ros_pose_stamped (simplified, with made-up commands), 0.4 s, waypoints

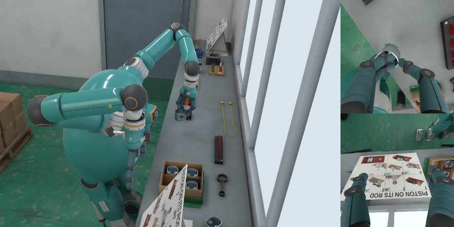R 203 -526 338, 0 0 -100, 0 100 0, 126, tips 0 -75 146, 12 74 147, -12 74 147. L 309 200 148, -8 -2 -100, 88 -48 -6, 3, tips 0 9 144, 12 -10 146, -12 -11 146. Base. Camera 374 -1322 982, -8 87 -49, 99 12 5
right_pose: {position: {x: 0.2033, y: -0.5255, z: 0.3376}, orientation: {x: 0.000, y: 1.000, z: -0.001, w: 0.002}}
right_gripper: {position: 0.1261}
right_thumb: {thumb_x: 0.0000, thumb_y: -0.0749, thumb_z: 0.1456}
right_index: {index_x: 0.0115, index_y: 0.0737, index_z: 0.1467}
right_middle: {middle_x: -0.0115, middle_y: 0.0737, middle_z: 0.1467}
left_pose: {position: {x: 0.3094, y: 0.2004, z: 0.1483}, orientation: {x: -0.858, y: -0.511, z: 0.040, w: 0.010}}
left_gripper: {position: 0.0032}
left_thumb: {thumb_x: 0.0000, thumb_y: 0.0095, thumb_z: 0.1444}
left_index: {index_x: 0.0115, index_y: -0.0103, index_z: 0.1460}
left_middle: {middle_x: -0.0115, middle_y: -0.0114, middle_z: 0.1455}
base: {forward: 0.0000, left: 0.0000, turn_left: 0.000}

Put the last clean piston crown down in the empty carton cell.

right_pose: {position: {x: 0.2034, y: -0.5256, z: 0.3367}, orientation: {x: 0.000, y: 1.000, z: -0.001, w: 0.002}}
right_index: {index_x: 0.0115, index_y: 0.0736, index_z: 0.1468}
right_middle: {middle_x: -0.0115, middle_y: 0.0736, middle_z: 0.1468}
left_pose: {position: {x: 0.3103, y: 0.0508, z: 0.1480}, orientation: {x: -0.726, y: -0.687, z: 0.036, w: -0.004}}
left_gripper: {position: 0.0000}
left_thumb: {thumb_x: 0.0000, thumb_y: -0.0132, thumb_z: 0.1314}
left_index: {index_x: 0.0115, index_y: 0.0087, index_z: 0.1366}
left_middle: {middle_x: -0.0115, middle_y: 0.0066, middle_z: 0.1365}
base: {forward: 0.0001, left: 0.0002, turn_left: 0.000}
